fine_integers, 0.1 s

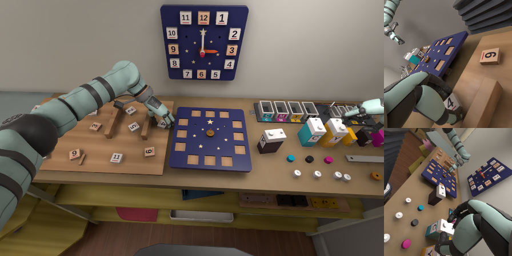R 467 -413 153, 0 0 -100, 41 91 0, 13, tips 14 22 91, 15 57 91, 5 37 62. L 559 137 25, 0 0 -100, 32 95 0, 37, tips 13 -14 105, 18 -65 106, 4 -64 105. Base. Head 3 44. Camera 151 3 541, 61 4 -79, 5 -100 -1
46673,-41290,15347,6498,30690,16,1253,1443,2166,9075,1482,5679,9143,523,3679,6230,55948,13653,2473,5154,30961,-34,3749,1274,-1434,10454,1784,-6462,10561,372,-6424,10499,0,0,0,491,7663

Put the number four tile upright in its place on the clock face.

46699,-41302,15335,6500,30692,19,1272,1457,2121,9057,1480,5663,9186,524,3680,6241,56000,13647,2413,5153,30965,0,3453,1274,-1734,10454,1784,-6162,10561,376,-6225,10499,0,9,0,503,7655
